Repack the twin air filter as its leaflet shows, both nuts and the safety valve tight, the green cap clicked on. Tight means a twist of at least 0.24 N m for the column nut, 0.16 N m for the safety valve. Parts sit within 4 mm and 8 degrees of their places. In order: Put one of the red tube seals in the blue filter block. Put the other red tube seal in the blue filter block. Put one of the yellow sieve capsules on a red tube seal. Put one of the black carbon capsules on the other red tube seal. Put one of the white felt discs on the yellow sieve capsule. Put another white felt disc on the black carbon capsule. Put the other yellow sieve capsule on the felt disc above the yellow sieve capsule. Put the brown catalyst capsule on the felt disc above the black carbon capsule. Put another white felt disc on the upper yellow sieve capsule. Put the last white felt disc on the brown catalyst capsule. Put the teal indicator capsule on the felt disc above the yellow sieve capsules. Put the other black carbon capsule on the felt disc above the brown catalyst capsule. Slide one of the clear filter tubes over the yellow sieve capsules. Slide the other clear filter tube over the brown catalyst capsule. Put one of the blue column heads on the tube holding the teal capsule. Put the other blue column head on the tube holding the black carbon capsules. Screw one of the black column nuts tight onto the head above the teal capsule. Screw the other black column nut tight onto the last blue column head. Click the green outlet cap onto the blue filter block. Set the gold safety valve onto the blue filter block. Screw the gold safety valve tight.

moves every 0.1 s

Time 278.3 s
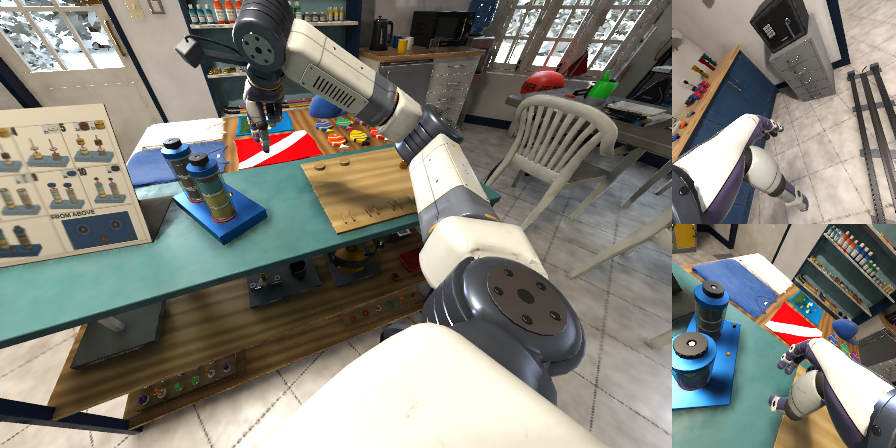C544 R462556377494600498459499591040t515519624i524574625m507574625r490540566l478539559e547549361 L362562113500600500561500579096t515512623i521394624m504394625r487393622l472396602e451547112 E455544

R559512504498500502500
R558512504498499502500
R558513504
R557513504499499502500
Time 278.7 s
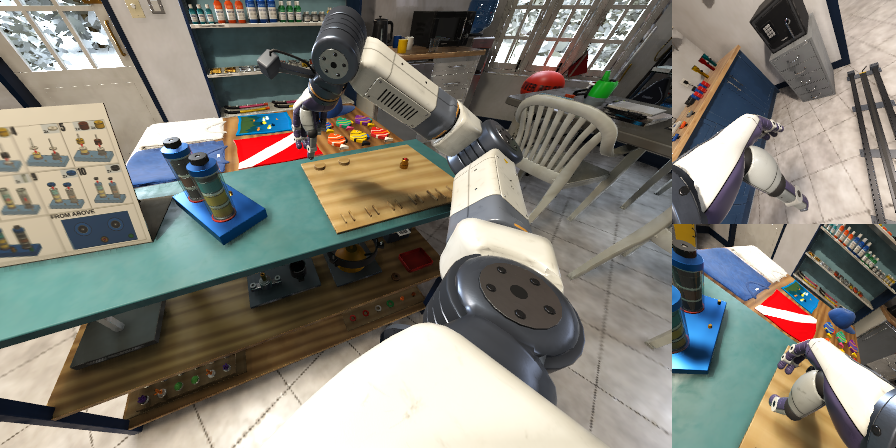C544 R485562378491600496458500591040t515519624i524574625m507574625r490540566l478539559e573554353 L362562113500600500561500579096t515512623i521394624m504394625r487393622l472396602e451547112 E455544

R558513503
R559512503499500502500
R559513503498500502500
R558513504498499502500
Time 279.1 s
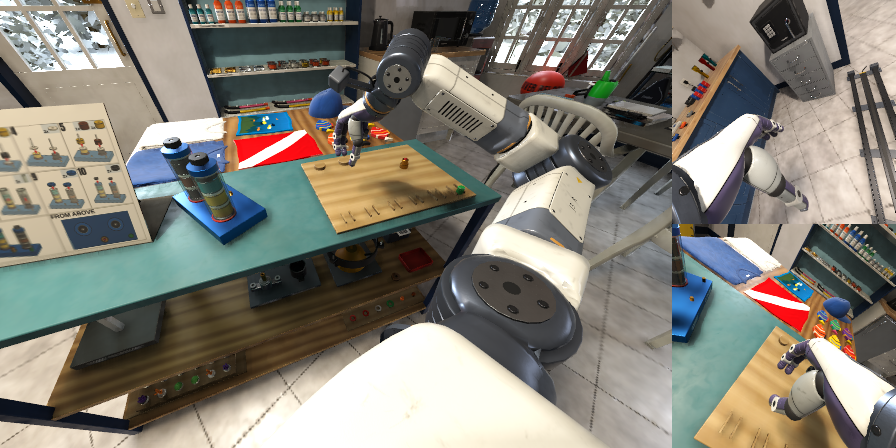C544 R509567380488599495458500591040t515519624i524574625m507574625r490540566l478539559e598553336 L362562113500600500561500579096t515512623i521394624m504394625r487393622l472396602e451547112 E455544

R558513504499499502500
R558513504499499502500
R558513504499500502500
R558513504499500502500e522504455
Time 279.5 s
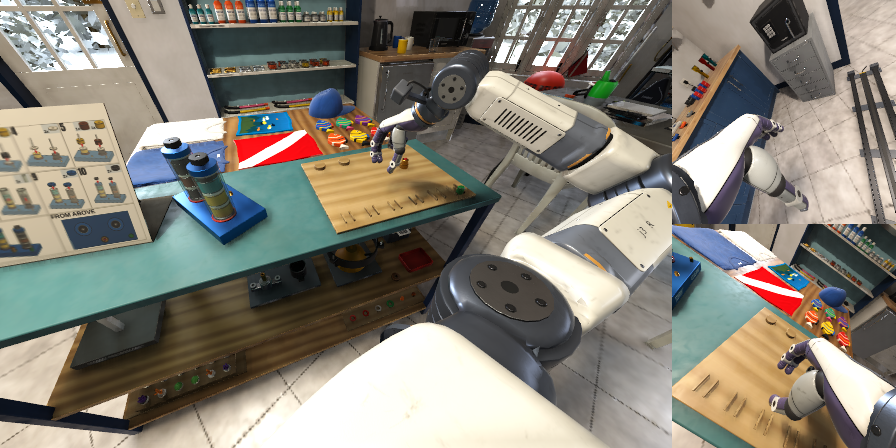C544 R533572381485599493456500590040t515519624i524574625m507574625r490540566l478539559e613551314 L362562113500600500561500579096t515512623i521394624m504394625r487393622l472396602e451547112 E455544

R558512504499500502500
R559513504499499502500
R559513504499499502500
R558513503499499502500
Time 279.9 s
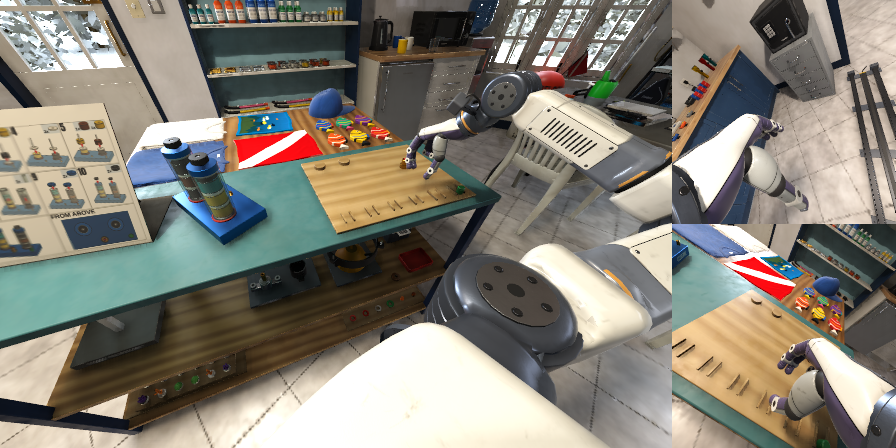C544 R557578383482598491456500590040t515519624i524574625m507574625r490540566l478539559e619553299 L362562113500600500561500579096t515512623i521394624m504394625r487393622l472396602e451547112 E455544

R558513503499499502500
R558513504
R557513504499500501500e502510489
R549511503499500501500e501509494
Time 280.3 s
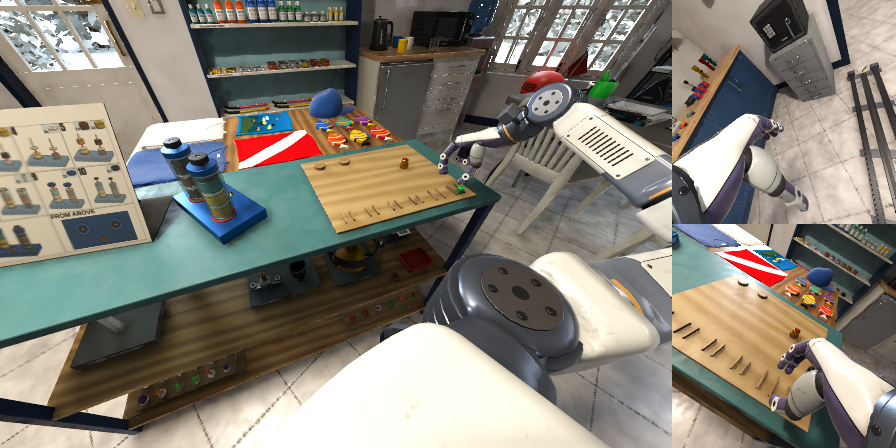C544 R578582384480597490455500589040t515519624i524574625m507574625r490540566l478539559e620557291 L362562113500600500561500579096t515512623i521394624m504394625r487393622l472396602e451547112 E455544

R538508502499500501500e500508499
R524505501e500503500
hold
R502501500
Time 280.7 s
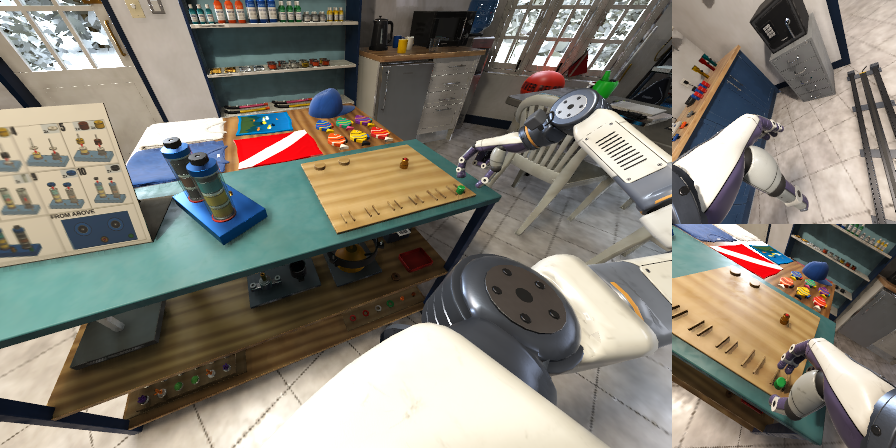C544 R591585385478597489455500589040t515519624i524574625m507574625r490540566l478539559e620559291 L362562113500600500561500579096t515512623i521394624m504394625r487393622l472396602e451547112 E455544

R500500500500500500500
R500500500
hold
Rt500497501i499505502m499496498
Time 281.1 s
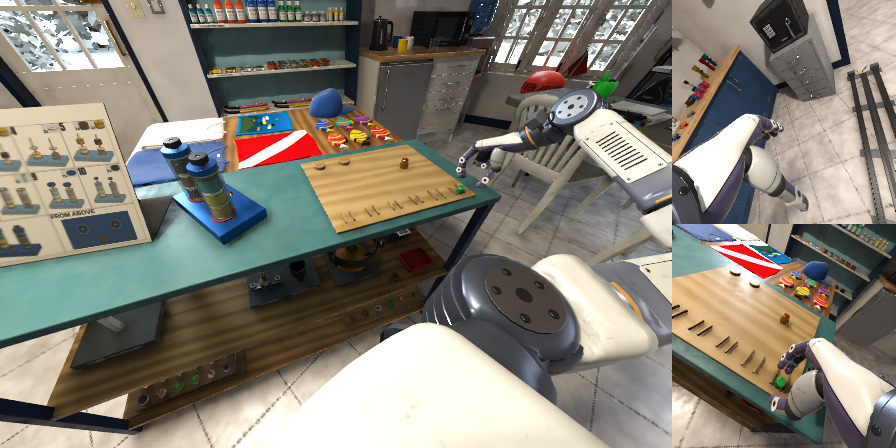C544 R591585385478597489455500589040t515519624i524574625m506574625r490540566l478539559e620559291 L362562113500600500561500579096t515512623i521394624m504394625r487393622l472396602e451547112 E455544

Rt500487502i497515503m499483487
Rt500477501i494521501m499471468
Rt501475498i495524497m500477459
Rt501482497i495516496m501489467
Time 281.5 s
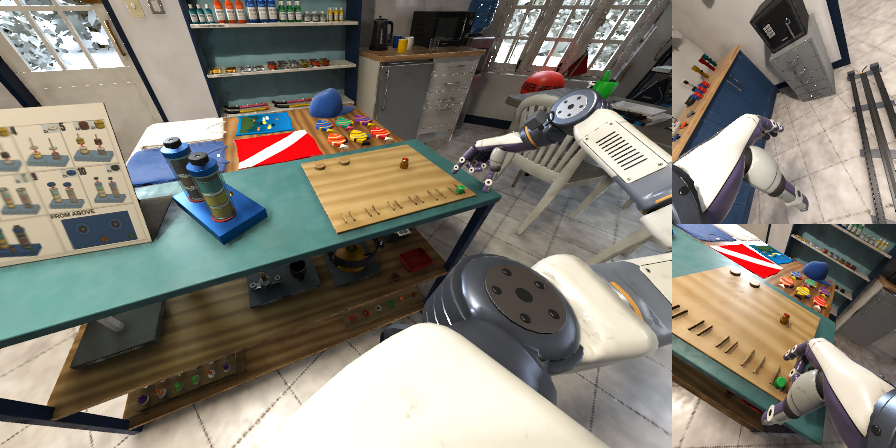C544 R591585385478597489455500589064t515494625i518601625m505544586r490540566l478539559e620559291 L362562113500600500561500579096t515512623i521394624m504394625r487393622l472396602e451547112 E455544

Rm501498486
Rt500496499i498502499m500499494
Rm500500497
hold
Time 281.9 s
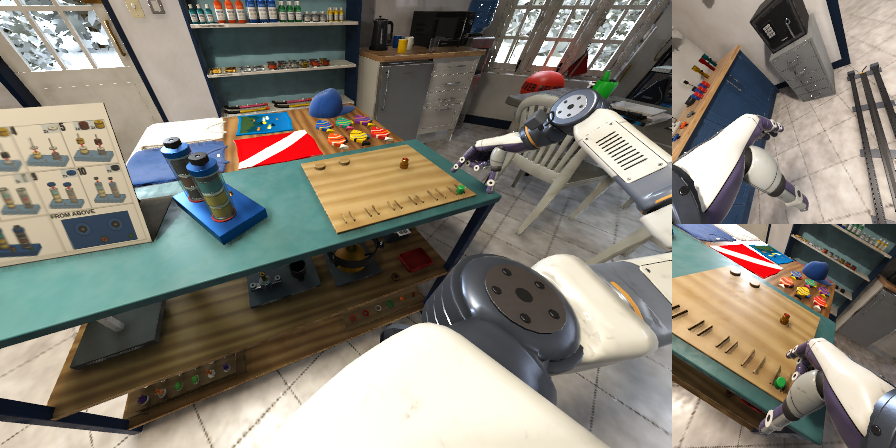C544 R591585385478597489455500589071t515488623i515604624m506543575r490540566l478539559e620559291 L362562113500600500561500579096t515512623i521394624m504394625r487393622l472396602e451547112 E455544

R500501502t500512501i500488501
R500504504500499500500m500500499
R500507506t500514501i500488500
R500508507t499513500i499490500
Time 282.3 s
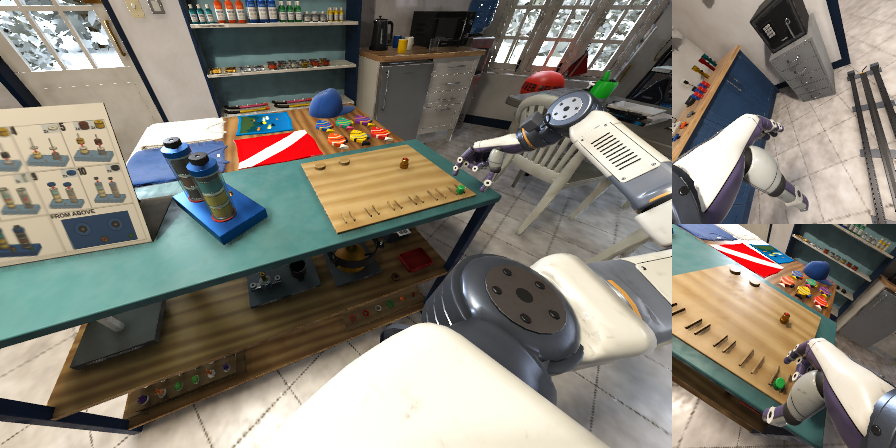C544 R591587386479597489454500589051t515500624i516591626m506543574r490540566l478539559e620559292 L362562113500600500561500579096t515512623i521394624m504394625r487393622l472396602e451547112 E455544

R500507507t500513500i500488500
R500507506t500512500i500489500
R500509506t500511500i500489500
R501513507t500510500i500495500
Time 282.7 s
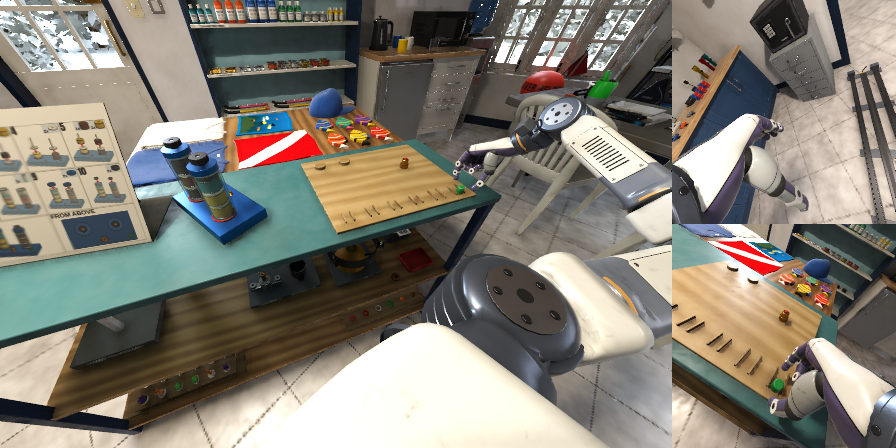C544 R591591389479597489454500589026t515518625i515575626m506543574r490540566l478539559e620560294 L362562113500600500561500579096t515512623i521394624m504394625r487393622l472396602e451547112 E455544

R501515506t500507500i500494500
R500515503t500501499i500493499
R500511501t501512497i502482496m500500498r500500498l501500498
R500505500t500504499i500495499m500501500r500500499l501500500
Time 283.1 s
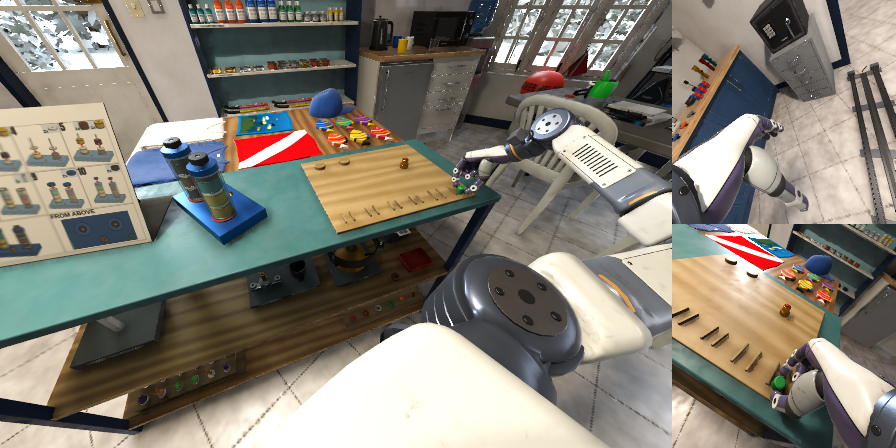C544 R592596390479597489454500589015t515524623i516565624m506543573r490540566l479539559e619561295 L362562113500600500561500579096t515512623i521394624m504394625r487393622l472396602e451547112 E455544

Rt501513498i501490498m500500498r500500498l500500499
Rt499495502i498509502m500500501r500500501l500500501
hold
Rt499492501i499509501m500500502
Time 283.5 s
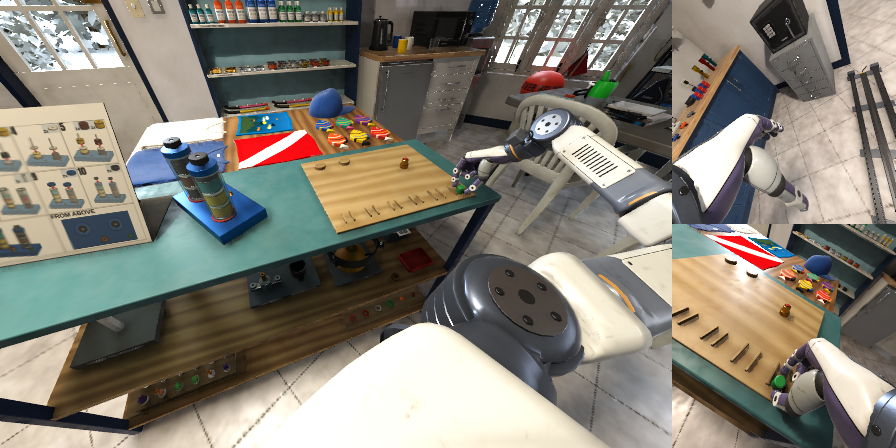C544 R592596390479597489454500589015t515526624i515568625m506543573r490540565l479539559e619561295 L362562113500600500561500579096t515512623i521394624m504394625r487393622l472396602e451547112 E455544

Rt500497500i500503500
Rt500507500i500495500
Rt501507500i500496500
Rt500506500i500495500
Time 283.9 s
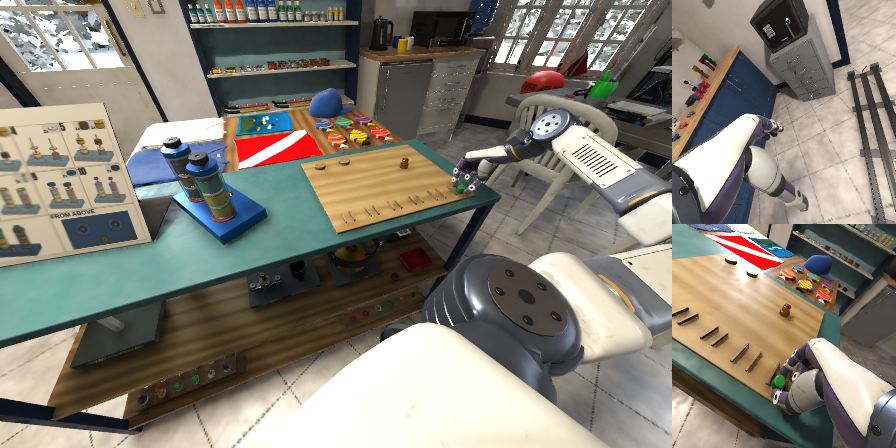C544 R592596390479597489454500589011t515529624i515567625m506543574r490540566l479539559e619561295 L362562113500600500561500579096t515512623i521394624m504394625r487393622l472396602e451547112 E455544

Rt500505500i500495500
Ri500495500
Rt500504500i500495500
Rt500503499i500497499
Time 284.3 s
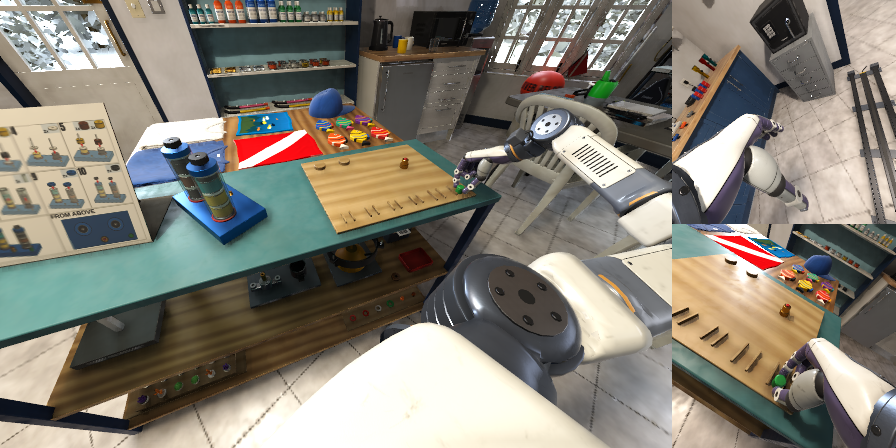C544 R592596390479597489454500589007t515532625i515564626m506543574r490540566l479539559e619561295 L362562113500600500561500579096t515512623i521394624m504394625r487393622l472396602e451547112 E455544

Rt501508497i501492497m500500498r500500498l500500499
Rt501513496i502487496m500500497r500500497l500500497
Rt501514496i502486496m500500497r500500497l501500497
Rt501514496m500500497r500500497
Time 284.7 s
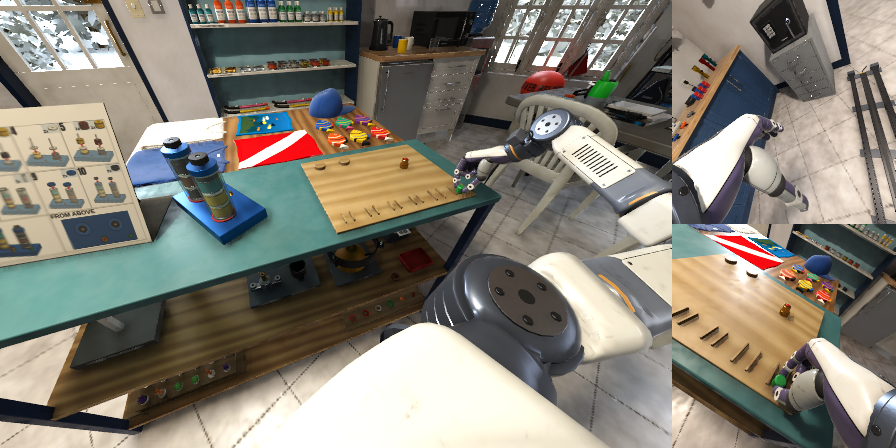C544 R592596390479597489454500589005t515533624i515562625m506543572r490540563l479539557e619561295 L362562113500600500561500579096t515512623i521394624m504394625r487393622l472396602e451547112 E455544

Rm500500497r500500497l501501498
Rm500500497r500500497l500500498
Rm500500497r500500497l500500498
R498496500m500500497r500501497l500500498
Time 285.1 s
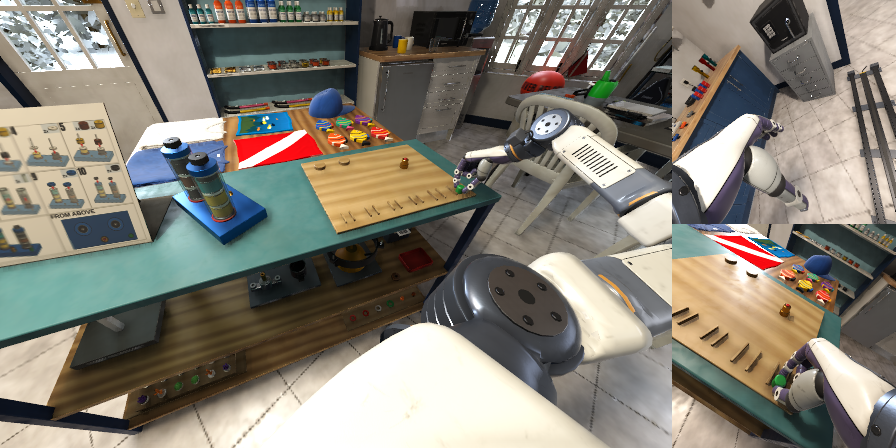C544 R592596390479597489454500589005t515533624i515562625m506544568r490540559l479540554e619561295 L362562113500600500561500579096t515512623i521394624m504394625r487393622l472396602e451547112 E455544

R493486501
R481480501500499500500m500500497l500501498
R465481501500497500500m500500497r499501498
R452487501500495500500
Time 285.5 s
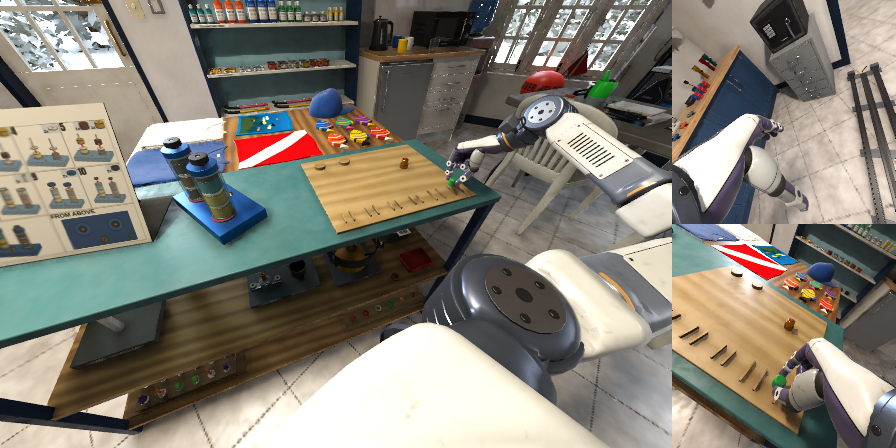C544 R581589391479597489452500588005t515533624i515562625m506544564r490541557l479541552e619559297 L362562113500600500561500579096t515512623i521394624m504394625r487393622l472396602e451547112 E455544

R445493502500495500500m500501498r500501499l500501499
R443497503499495500500
R443498502500495500500r500502499
R443499502500495500500e492498525
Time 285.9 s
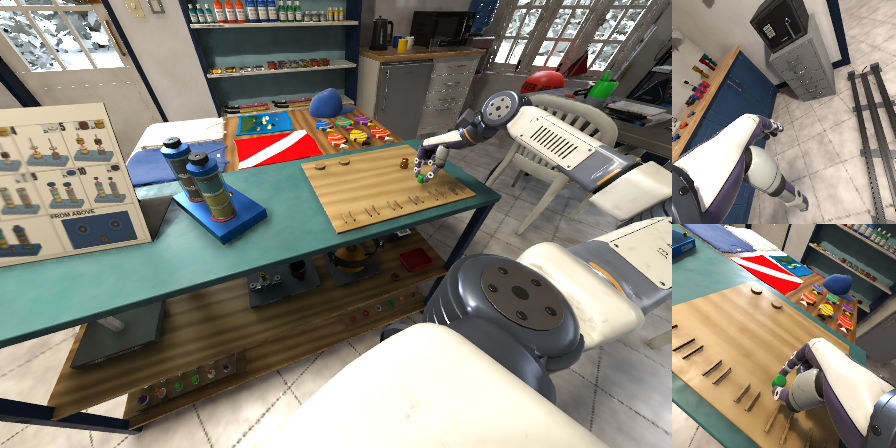C544 R561587391480597487446501584006t515533624i515562625m506545563r490542556l478541551e617556305 L362562113500600500561500579096t515512623i521394624m504394625r487393622l472396602e451547112 E455544

R443498502500495500500e490499528
R442498503500495501500e487499531
R443498502500495501500e485498531
R442498501500495500500
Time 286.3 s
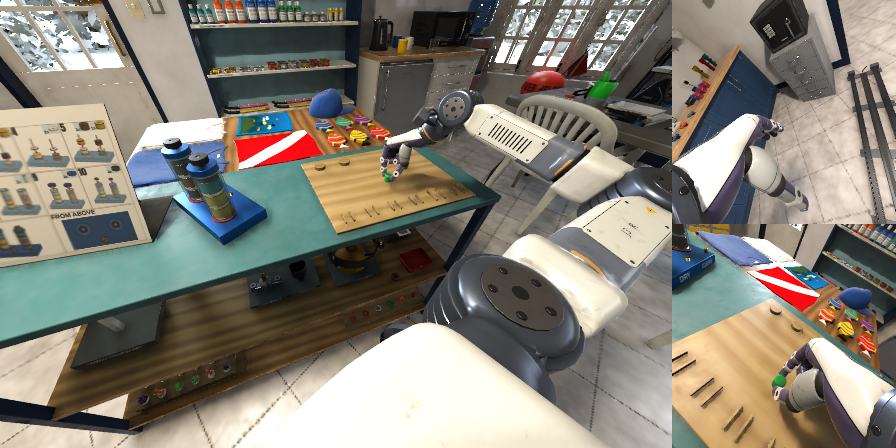C544 R535587392481597485440501580006t515533624i515562625m506545562r490543556l478541551e611556317 L362562113501600500561500579096t515512623i521394624m504394625r487393622l472396602e451547112 E455544

R443498502500495500500
R443498502500495500500
R443498502500495500500
R444498502500495500500
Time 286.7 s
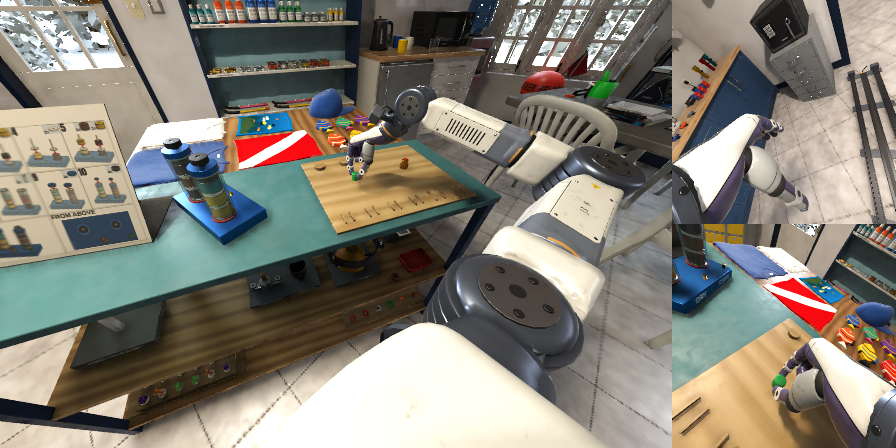C544 R511586393483597483434501575006t515533624i515562625m506545562r490543556l478541551e601555332 L362562113501600500561500579096t515512623i521394624m504394625r487393622l472396602e451547112 E455544

R444498502500495501500
R443498502501495501500
R444498502501495500500
R443498502500495500500
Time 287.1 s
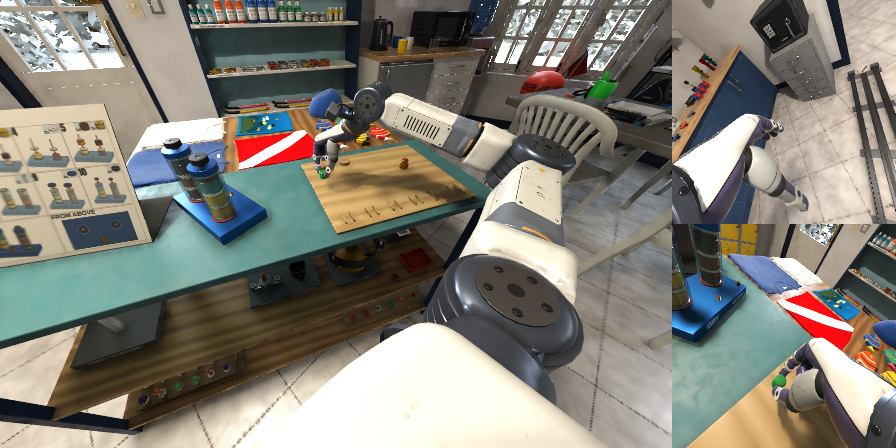C544 R491585394483597483429501571006t515533624i515562625m506545562r490543556l478541551e587555345 L362562113500600500561500579096t515512623i521394624m504394625r487393622l472396602e451547112 E455544

R442499502500495500500
R442499502500495500500e454497525 Le500501500
R443498502501495500500
R444497502501495500500
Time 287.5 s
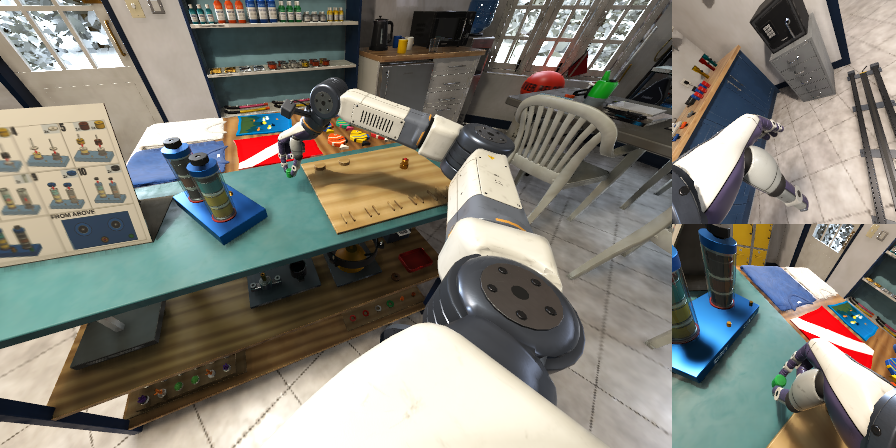C544 R464584394485597481424501564006t515533624i515562625m506545562r490543556l478541551e568555356 L362562113501600500561500579096t515512623i521394624m504394625r487393622l472396602e451547112 E455544

R443498502500495500500
R443498502500496501500
R443498502500496501500
R444498502501496500500
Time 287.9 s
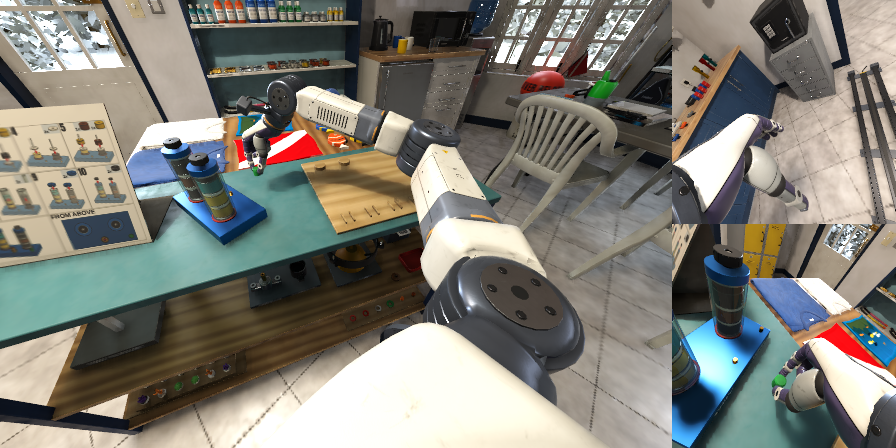C544 R444584395486597479420501560006t515533624i515562625m506545562r490543556l478541551e545554361 L362562113501600500561500579096t515512623i521394624m504394625r487393622l472396602e451547112 E455544

R443499502501496500500e443496501
R443501502501496500500e442493497
R444502502501496500500
R449503502
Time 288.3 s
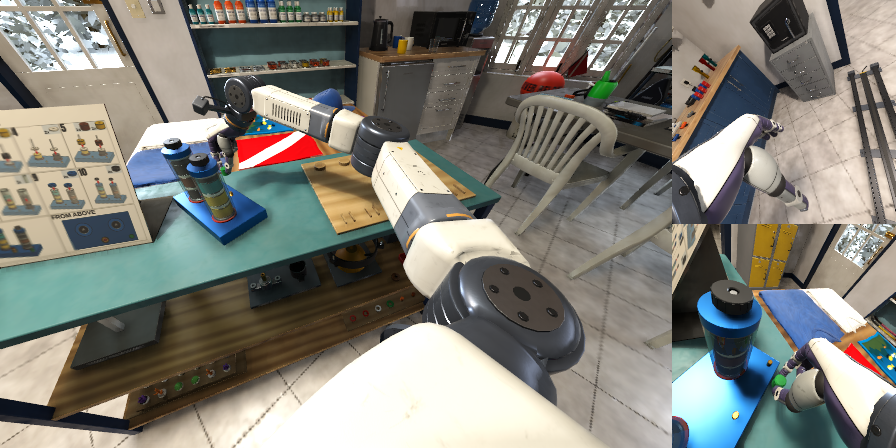C544 R418584396488597479416502554006t515533624i515562625m506545562r490543556l478541551e521552360 L362562113501600500561500579096t515512623i521394624m504394625r487393622l472396602e451547112 E455544

R459504502500499501500
R473503501
R488501501
hold
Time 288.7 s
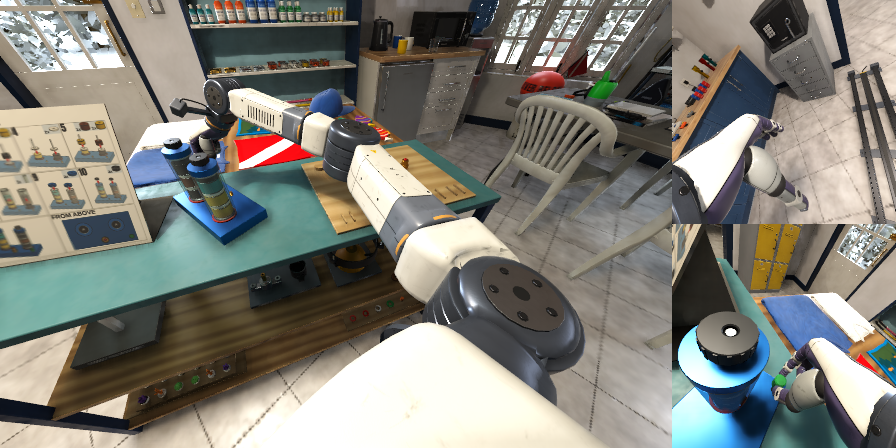C544 R408585396488597479416501554006t515533624i515562625m506545562r490543556l478541551e507552356 L362562113501600500561500579096t515512623i521394624m504394625r487393622l472396602e451547112 E455544

R501500501
hold
hold
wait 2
R500500501
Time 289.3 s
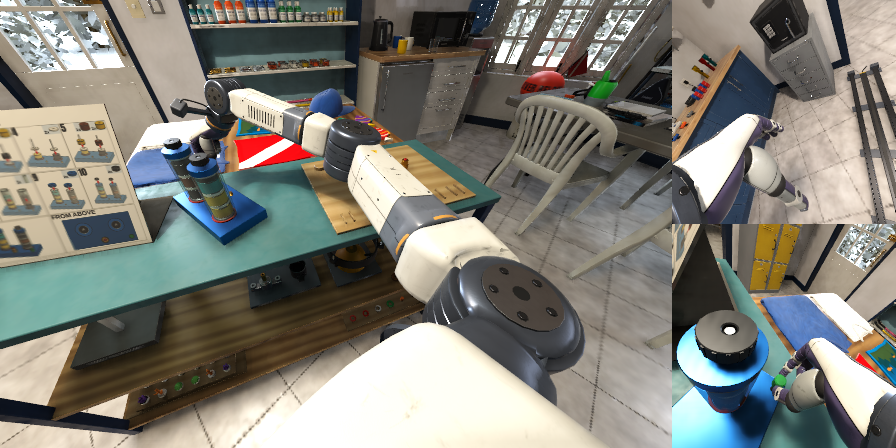C544 R408585396488597479416501554006t515533624i515562625m506545562r490543556l478541551e507553356 L362562113500600500561500579096t515512623i521394624m504394625r487393622l472396602e451547112 E455544

hold
hold
hold
R501505498
R503510497
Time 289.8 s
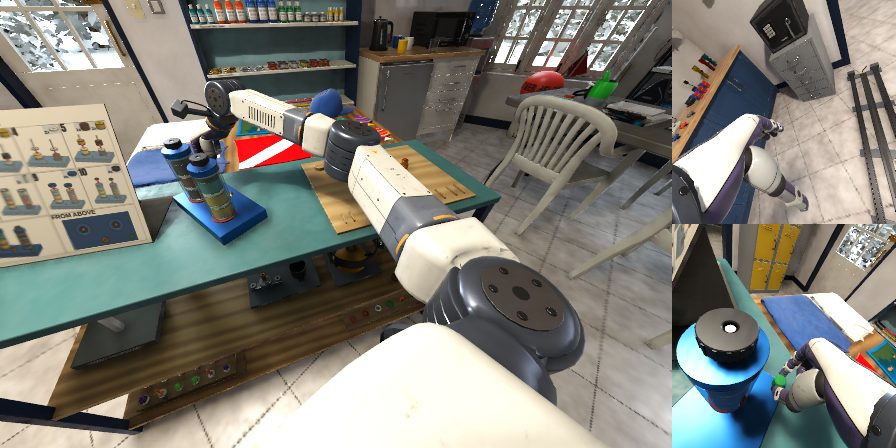C544 R409586396488597479416501554006t515533624i515562625m506545562r490543556l478541551e507553356 L362562113500600500561500579096t515512623i521394624m504394625r487393622l472396602e451547112 E455544

R503513498
R501510499
R500506500
R500503500
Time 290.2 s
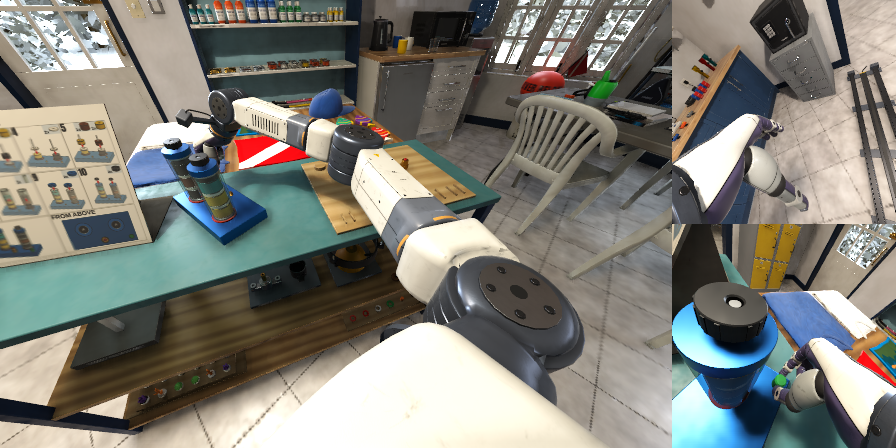C544 R409590396487597479416501554005t515533624i515562625m506545562r490543556l478541551e509555357 L362562113500600500561500579096t515512623i521394624m504394625r487393622l472396602e451547112 E455544

hold
hold
hold
R500501500t502522492i504478491m500500501r500500501
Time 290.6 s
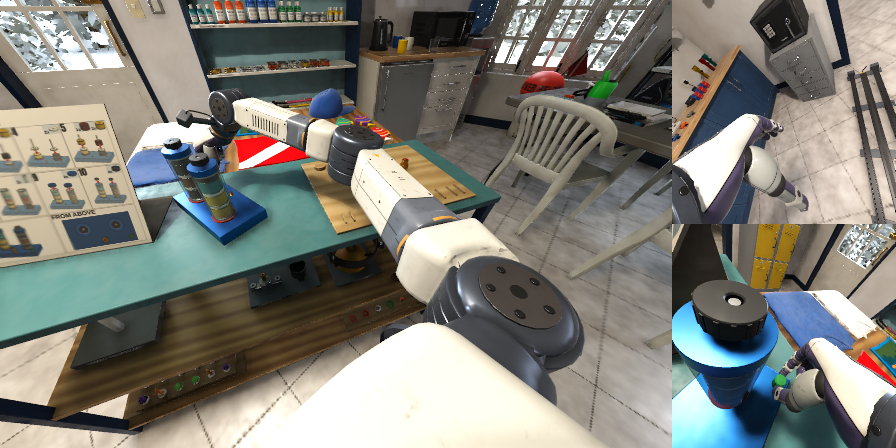C544 R409590396487597479416501554005t515533624i515562625m506545562r490543556l478541551e509555357 L362562113500600500561500579096t515512623i521394624m504394625r487393622l472396602e451547112 E455544

R500503500t503532485i506468484
R500504500t503532485
R500505500t503533485i506467484
R500507500r500500499
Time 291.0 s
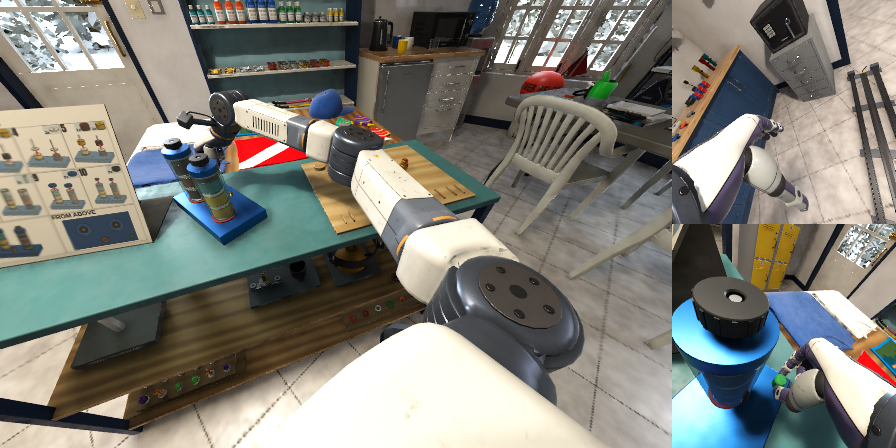C544 R409591396487597479416500554004t515534624i516562625m507545563r490543556l478541551e509556357 L362562113500600500561500579096t515512623i521394624m504394625r487393622l472396602e451547113 E455544

R500508500t504533485m500500499
hold
hold
R499500501500500500500
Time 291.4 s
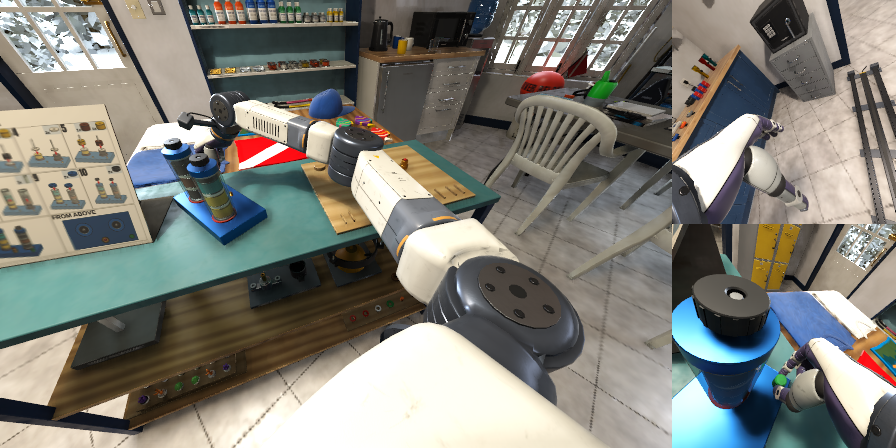C544 R409591396487597479416500554004t515534624i516562625m507545562r490543556l478541551e509556357 L362562113500600500561500579096t515512623i521394624m504394625r487393622l472396602e451547113 E455544

hold
hold
R500501500
R500500500
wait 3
Rt506533484
Rt503518494i503483494
Rt499500500i500499500
Rt499498500i499502500
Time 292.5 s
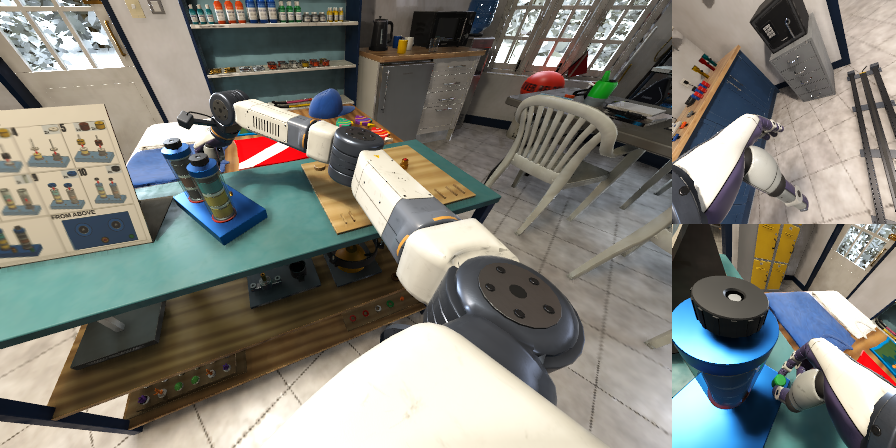C544 R409591396487597479416500554006t515533624i517562626m507545562r490543556l478541551e509556357 L362562113500600500561500579096t515512623i521394624m504394625r487393622l472396602e451547112 E455544

Rt499496500i499504500
Rt500489499i500510499m500500502r500499502l500499501
Rt501489500i500510500m500499507r500497503l501497503
Rt501494500i499505500m500498508r500498506l501498505
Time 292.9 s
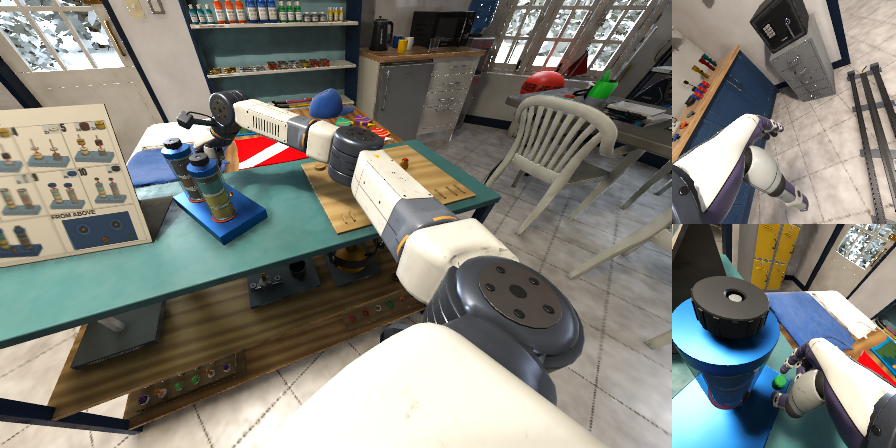C544 R409591396487597479416500554020t514523624i516572625m507544565r490541558l478540552e509556357 L362562113500600500561500579096t515512623i521394624m504394625r487393622l472396602e451547112 E455544

Ri499500500m500499507r500499504
R501497500m500500505
R503492500500500499500r500500502l500500502
R512488502
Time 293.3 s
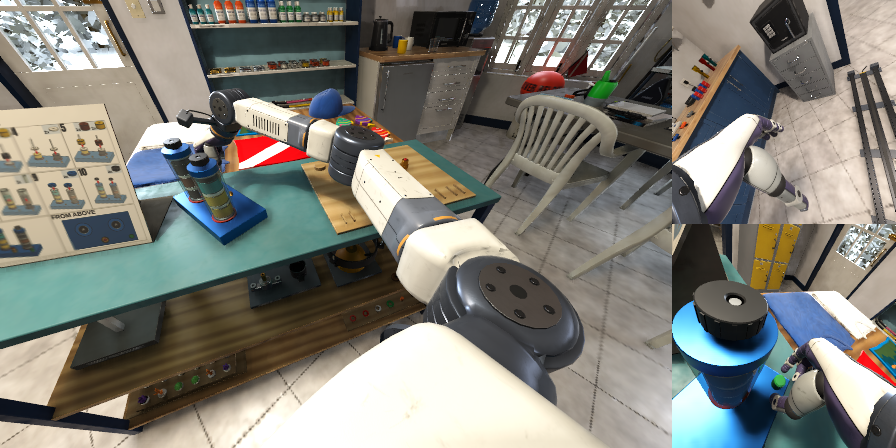C544 R409589396487597479416500554021t515521624i515572625m507543573r490540562l479539556e509555357 L362562113500600500561500579096t515512623i521394624m504394625r487393622l472396602e451547112 E455544

R525488504501499499500r500500502l500500502
R539491507501498500500m500500501r500500502l500500502
R549495508501498500500r500500502
R554497509501498499500r500500502
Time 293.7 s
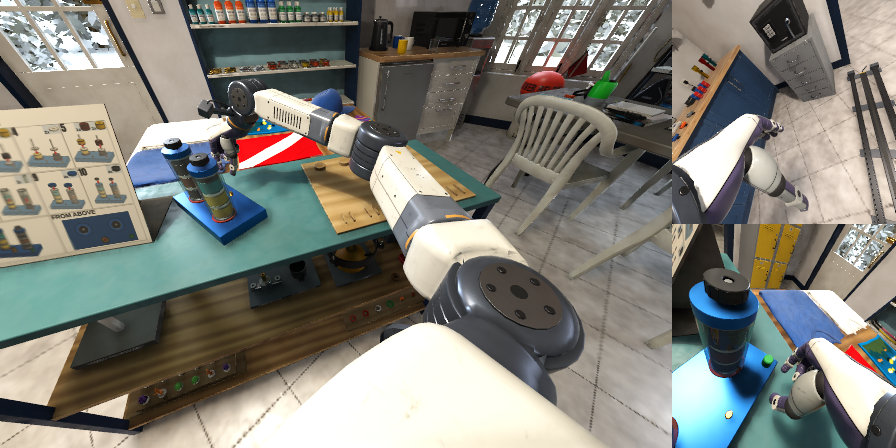C544 R424585398488597481415500553021t515521624i515572625m507543574r490540565l478539559e523555361 L362562113500600500561500579096t515512623i521394624m504394625r487393622l472396602e451547112 E455544

R556497509501498499500e550500504
R556497509501497499500e549499501
R556497509501497499500
R556497509501498499500
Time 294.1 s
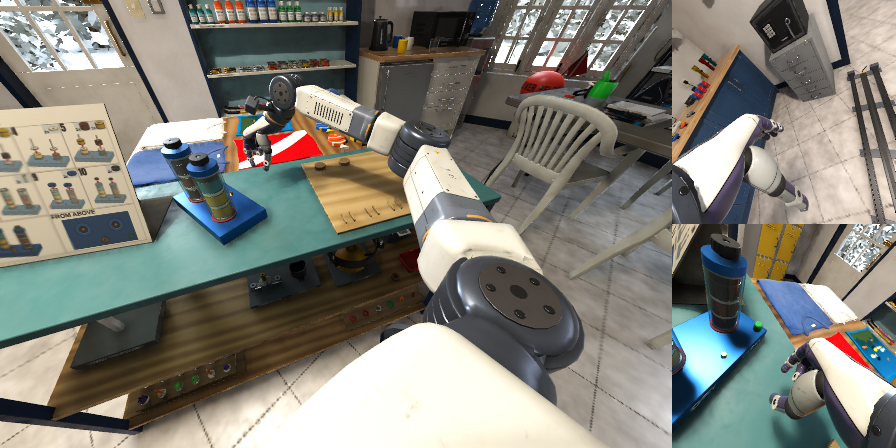C544 R447584402490598483413500550021t515521624i515572625m507543574r490540566l478539559e544555361 L362562113500600500561500579096t515512623i521394624m504394625r487393622l472396602e451547112 E455544

R555498509501498499500
R556497509501498499500
R556498509501498499500
R555498509501498499500
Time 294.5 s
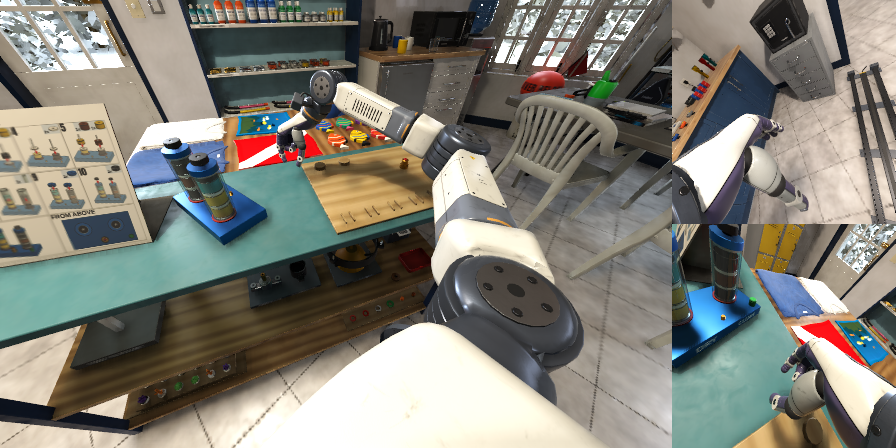C544 R470583406491598484412500548021t515521624i515572625m507543574r490540566l478539559e561556358 L362562113500600500561500579096t515512623i521394624m504394625r487393622l472396602e451547112 E455544

R555499509501497499500
R556499509501497499500
R556499509501498499500
R556499509502498499500
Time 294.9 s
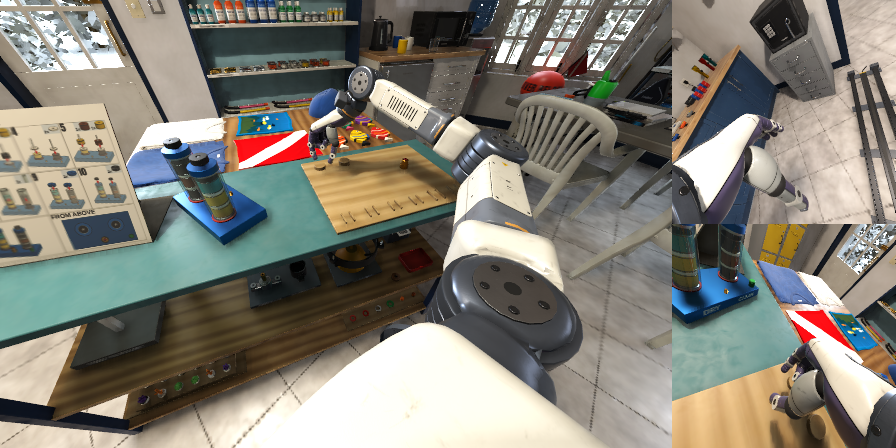C544 R493583409493599486410500544021t515521624i515572625m507543574r490540566l478539559e575557352 L362562113500600500561500579096t515512623i521394624m504394625r487393622l472396602e451547112 E455544

R556500509502498499500
R556501510501498499500
R556500510501498499500
R556500509501497499500
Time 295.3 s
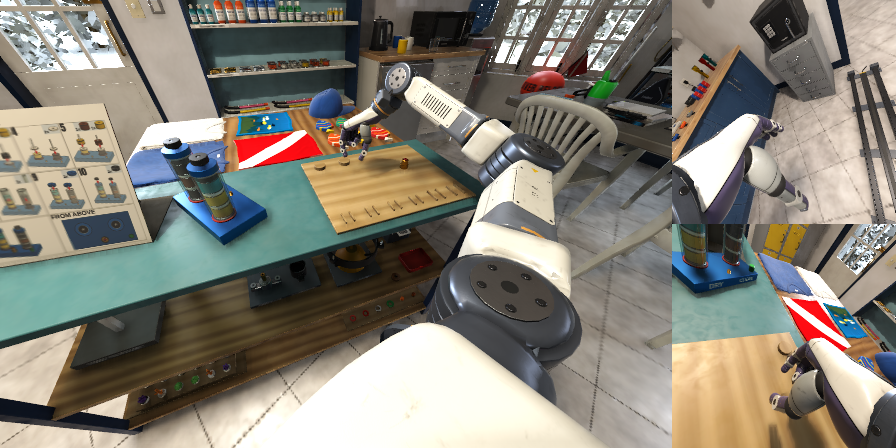C544 R516583414494599488409499542021t515521624i515572625m507543574r490540566l478539559e585556346 L362562113500600500561500579096t515512623i521394624m504394625r487393622l472396602e451547112 E455544

R556501509501497499500
R556501509501498499500
R556501509502498499500
R555501509502498499500
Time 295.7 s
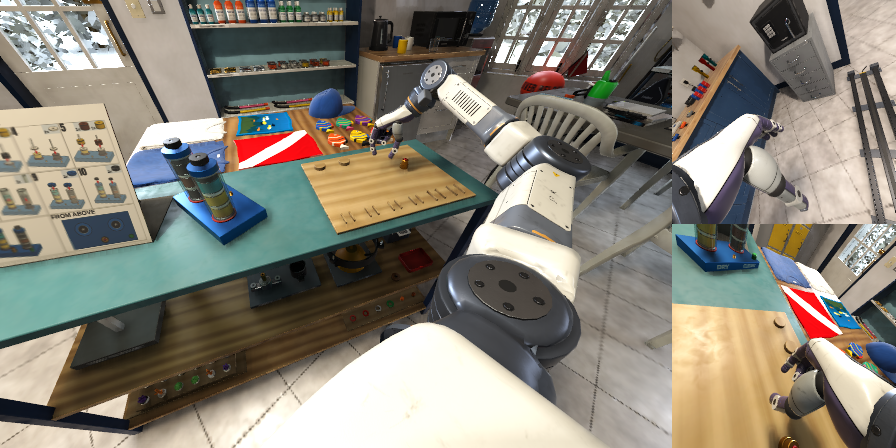C544 R539583417495599490408499539021t515521624i515572625m507543574r490540566l478539559e591555342 L362562113500600500561500579096t515512623i521394624m504394625r487393622l472396602e451547112 E455544

R555501509501498499500
R547500508501498499500
R536500506
R522500503
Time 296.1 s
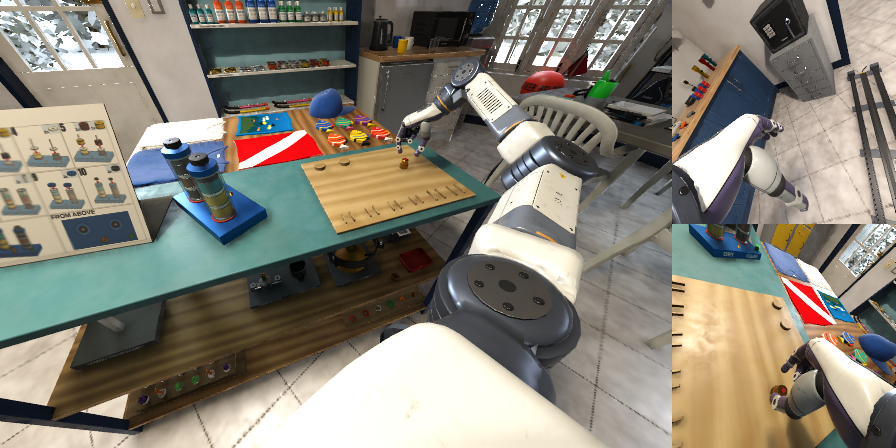C544 R557583420496600492407499536021t515521624i515572625m507543574r490540566l478539559e592555341 L362562113500600500561500579096t515512623i521394624m504394625r487393622l472396602e451547112 E455544

hold
R502500501
R500500501500500499500
R500500500
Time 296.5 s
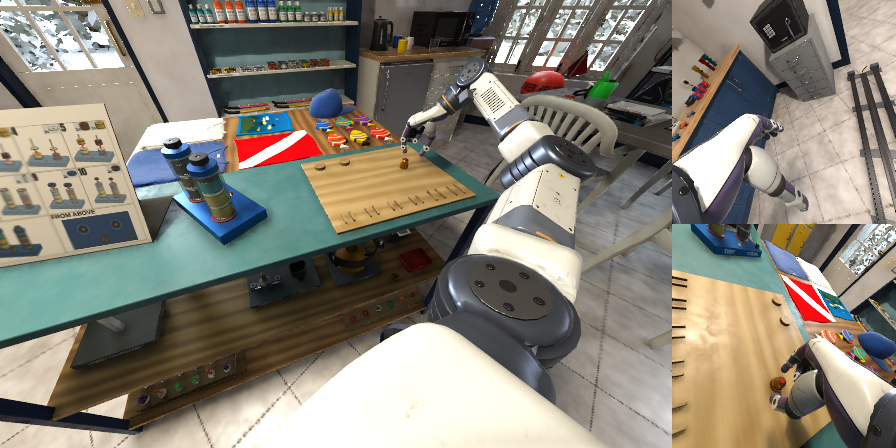C544 R561583421497600492407500536021t515521624i515572625m507543574r490540566l478539559e592555341 L362562113500600500561500579096t515512623i521394624m504394625r487393622l472396602e451547112 E455544

hold
hold
R495508509
R492516516
